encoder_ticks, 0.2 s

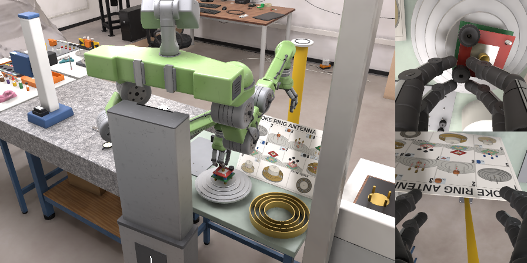R joints 2 26 87 1 116 152 25, 590 -213 344, 0 0 -100, 0 100 0, 100, tips 18 -58 146, 18 58 147, -18 58 147, -18 -58 147. L joints -41 -36 85 55 48 -131 91, 350 -38 125, 0 0 -100, -100 -4 0, 11, tips 18 13 147, 18 -14 147, -18 -13 146, -18 13 147. Torso joints 830. Base. Camera -971 -641 1139, 76 41 -50, 47 -88 -2
2068,2346,3036,2065,3371,3780,2327,100,18,-58,146,18,58,147,-18,58,147,-18,-58,147,1578,1638,3021,2669,2594,553,3086,11,18,13,147,18,-14,147,-18,-13,146,-18,13,147,830,0,0,2048

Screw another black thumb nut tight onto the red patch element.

2068,2347,3036,2063,3370,3781,2326,100,18,-58,147,18,58,147,-18,58,147,-18,-58,147,1579,1633,3028,2665,2593,557,3436,11,18,13,147,18,-14,146,-18,-13,147,-18,13,147,829,0,0,2048
